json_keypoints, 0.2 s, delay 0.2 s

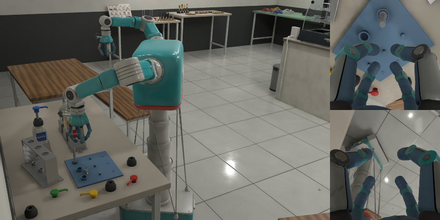R 399 -423 297, -1 0 -100, -93 -36 1, 49, tips 0 -31 123, 31 0 123, 0 31 123, -31 0 123. L 303 485 136, 0 1 -100, 54 -84 -1, 26, tips 0 20 123, 19 0 123, 0 -19 123, -19 0 123. Base. Camera -155 1731 825, 7 -92 -39, -100 -8 2
{"right": {"points": [400.0, -423.2, 417.2, 431.4, -410.7, 297.0, 366.9, -435.6, 297.4], "thumb": [0.0, -31.3, 123.0], "index": [31.4, 0.0, 123.2], "middle": [0.0, 31.2, 122.9], "ring": [-31.1, 0.0, 122.8]}, "left": {"points": [303.5, 484.8, 255.7, 315.4, 466.2, 135.5, 290.6, 504.6, 135.8], "thumb": [0.0, 19.7, 123.3], "index": [19.3, 0.0, 123.1], "middle": [0.0, -19.4, 123.3], "ring": [-19.4, 0.0, 123.1]}, "base": [0.0, 0.0, 0.000]}

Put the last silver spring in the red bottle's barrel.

{"right": {"points": [399.9, -423.1, 417.2, 431.3, -410.7, 297.0, 367.1, -435.5, 297.4], "thumb": [0.0, -30.9, 122.9], "index": [31.0, 0.0, 123.2], "middle": [0.0, 30.5, 122.7], "ring": [-30.6, 0.0, 122.7]}, "left": {"points": [268.9, 552.7, 220.7, 282.3, 534.4, 100.3, 253.6, 573.9, 101.0], "thumb": [0.0, 21.1, 123.3], "index": [20.6, 0.0, 123.0], "middle": [0.0, -21.4, 123.3], "ring": [-21.4, 0.0, 123.1]}}
